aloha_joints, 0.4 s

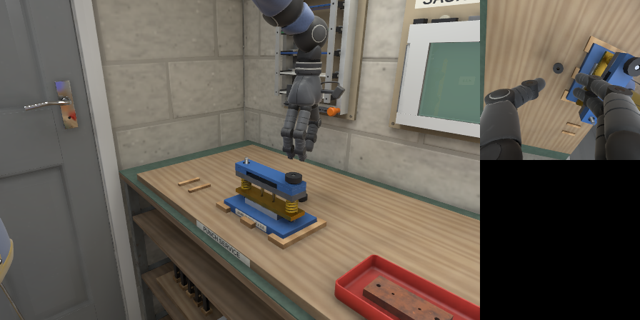R joints 134 -6 -141 82 -39 51 -37, 835 117 929, -2 0 -100, -79 -61 1, 53, tips 0 -39 177, 15 37 178, -15 37 178. Torso joints 465. Camera 450 -556 1170, 29 90 -34, 95 -32 -2
[2.345, -0.098, -2.452, 1.434, -0.688, 0.891, -0.649, 0.35, 0.000, -0.039, 0.177, 0.015, 0.037, 0.178, -0.015, 0.037, 0.178, 0.465]

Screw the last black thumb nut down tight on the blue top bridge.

[2.303, -0.137, -2.525, 1.461, -0.549, 0.826, -1.294, 0.35, 0.000, -0.039, 0.176, 0.015, 0.037, 0.178, -0.015, 0.037, 0.178, 0.465]
